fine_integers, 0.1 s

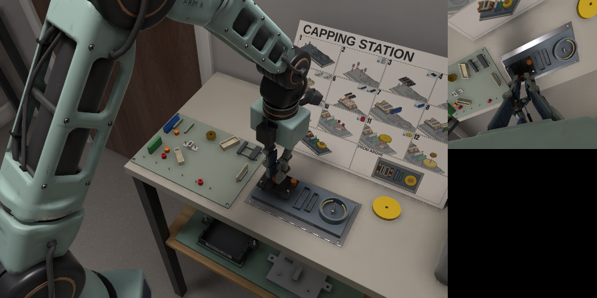R 345 -349 84, 0 1 -100, -70 -71 -1, 12. Base. Camera -205 -255 775, 67 1 -74, -5 -100 -6
34498,-34883,8444,-28932,11915,11,1159,0,0,0

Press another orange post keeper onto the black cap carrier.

32856,-36918,8175,-28974,11931,18,709,14,2,2
